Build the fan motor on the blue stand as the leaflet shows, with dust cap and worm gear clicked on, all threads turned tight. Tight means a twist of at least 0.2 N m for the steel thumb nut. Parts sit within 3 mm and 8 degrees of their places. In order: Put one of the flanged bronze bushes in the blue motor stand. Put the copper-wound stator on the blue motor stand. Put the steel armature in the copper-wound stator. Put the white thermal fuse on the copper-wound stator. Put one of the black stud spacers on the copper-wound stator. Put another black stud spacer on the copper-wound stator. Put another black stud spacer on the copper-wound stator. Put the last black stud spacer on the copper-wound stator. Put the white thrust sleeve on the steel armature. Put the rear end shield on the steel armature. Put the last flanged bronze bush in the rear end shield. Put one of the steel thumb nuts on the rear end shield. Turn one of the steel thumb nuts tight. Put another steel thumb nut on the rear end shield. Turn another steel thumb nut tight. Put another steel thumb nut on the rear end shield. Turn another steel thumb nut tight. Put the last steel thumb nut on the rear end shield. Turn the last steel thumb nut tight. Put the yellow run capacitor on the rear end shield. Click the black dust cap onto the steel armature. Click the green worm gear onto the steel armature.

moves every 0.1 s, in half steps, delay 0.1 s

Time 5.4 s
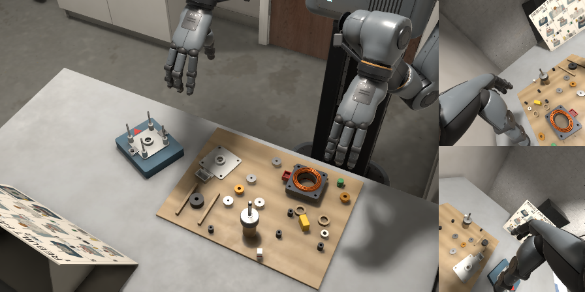C550 R485681458500600501454501411096t517487622i529606624m506607625r482607621e488596560 L559694418501600500547499588096t517513622i529394623m506393625r482393621e617713473

hold
R500494500 L500494500
R500480500e500482500 L500480500e498482499
R500464500e500464500 L500464500e500464500
R500452500e502454501 L500454500e498456499
R502450501e503456503 L502452501e495456497
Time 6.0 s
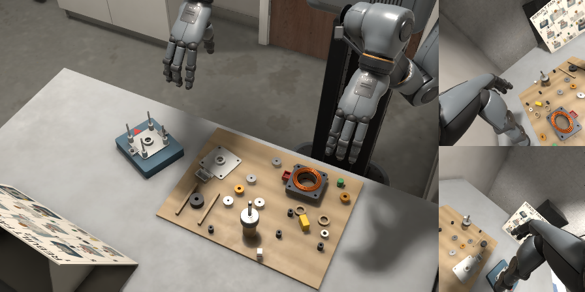C550 R485676458500600501454501411096t517487622i529606624m506607625r482607621e488592560 L559689418501600500547499588096t517513622i529394623m506393625r482393621e616709473

R502456501e501458502 L502456501e499458498
R500468500e497462497 L500466500e507460504
Re493476496 Le511476507
R500496500
R500500500 L500500500
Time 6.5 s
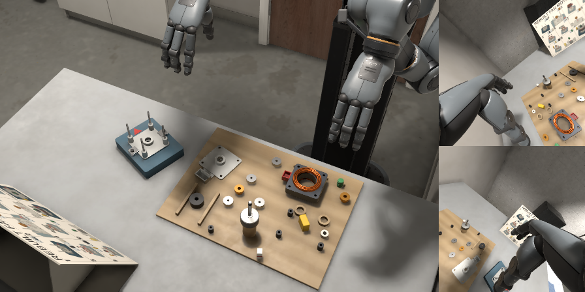C550 R485667458500600501454501411096t517487622i529606623m506607625r482607621e487582560 L559681418501600500547499588096t517513622i529394623m506393625r482393621e617699473

hold
hold
hold
Le509500488
Le516500477
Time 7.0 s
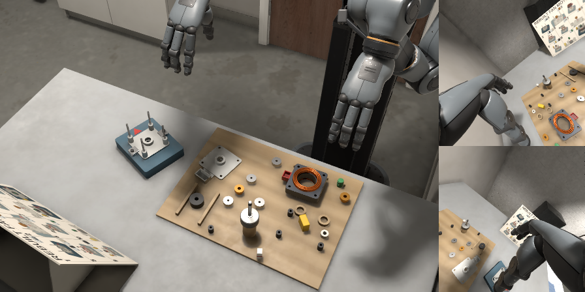C550 R485667458500600501454501411096t517487622i529606623m506607625r482607621e488582560 L559680418501600500547499588096t517513622i529394623m506393625r482393621e617699473

hold
hold
hold
hold
B499500503
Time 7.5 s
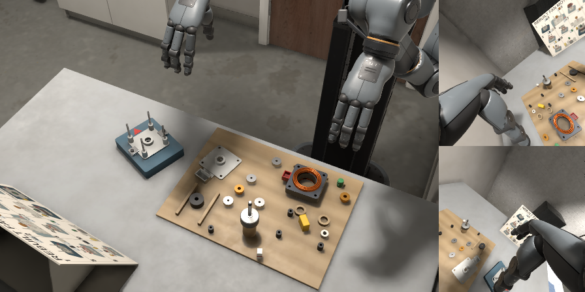C550 R485667458500600501454501411096t517487622i529606623m506607625r482607621e487582560 L559680418501600500547499588096t517513622i529394623m506393625r482393621e619699470

B495500515
B489500533
R504498499 B484499551
L508498502 B481499560
B480499562
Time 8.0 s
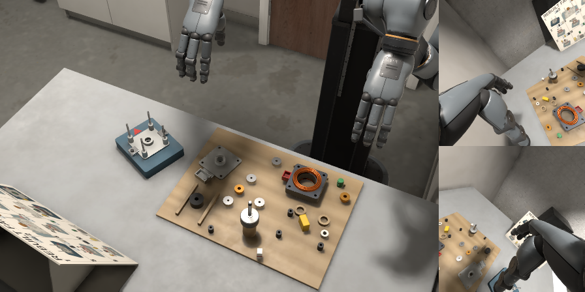C550 R495667451500600501464501407096t517487622i529606623m506607625r482607621e486582554 L573680420501600501537499593096t517513622i529394623m506393625r482393621e625699476

B482499554
B486499543
B492500524
R496502499 B494500506
R496502499 L495502497 B490500498
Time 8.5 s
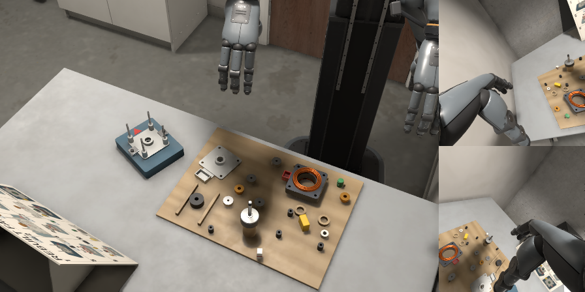C550 R511667443500600501479501402096t517487622i529606623m506607625r482607621e485583542 L593680425501600501522499598096t517513622i529394623m506393625r482393621e636699490

B484500497
B485500499
hold
hold
hold
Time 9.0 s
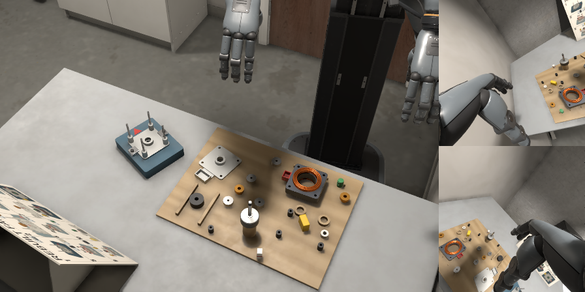C550 R512666451500600500478500402096t517487622i529606624m506607625r482607621e487582548 L593680432501600500522500597096t517513622i529394623m506393625r482393621e637699496

hold
L500500500
hold
hold
hold
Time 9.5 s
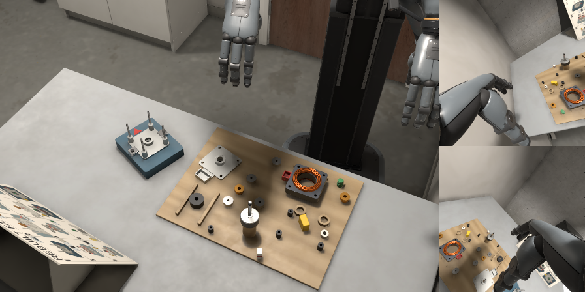C550 R511667449500600501478501402096t517487622i529606623m506607625r482607621e487582548 L593680430501600501522499598096t517513622i529394623m506393625r482393621e637699495

hold
L496502491500502500500e505500491
L495500486500506500500e511498480
L492498477500514500500e518494465
L486498465500520500500e525492453
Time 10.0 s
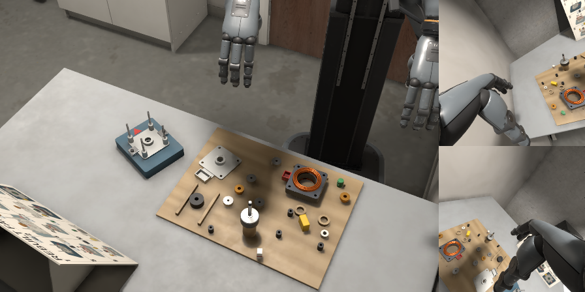C550 R511667449500600501478501402096t517487622i529606623m506607625r482607621e487582548 L592681428501600501525499597096t517513622i529394623m506393625r482393621e638699494

L482498450499524502500e532486440
L479500440499528502500e539480432
L475500438498530501500e544474429
L477498438498530501500e543468431
L481498447499528502500e536468443
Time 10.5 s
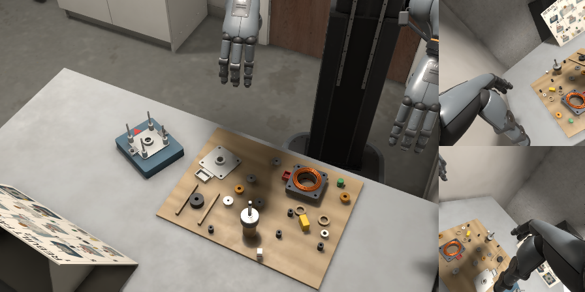C550 R511667449500600501478501402096t517487622i529606623m506607625r482607621e487582548 L588681415501600501546499589096t517513622i529394623m506393625r482393621e647694477

L484498459499522502500e519476461
L489500470498514501500
L501500498500500500500
hold
L500500500
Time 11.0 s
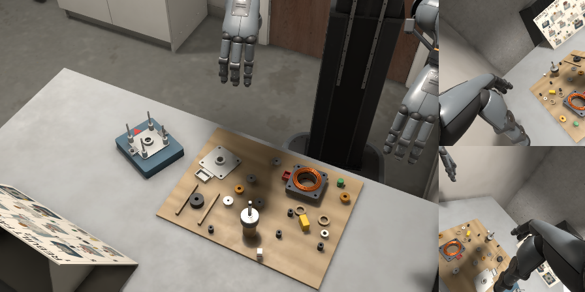C550 R511667449500600501478501402096t517487622i529606623m506607625r482607621e487582548 L585680408500600501556499583096t517513622i529394623m506393625r482393621e651690470

hold
hold
hold
R504500501501500498500
R510500501500502494500
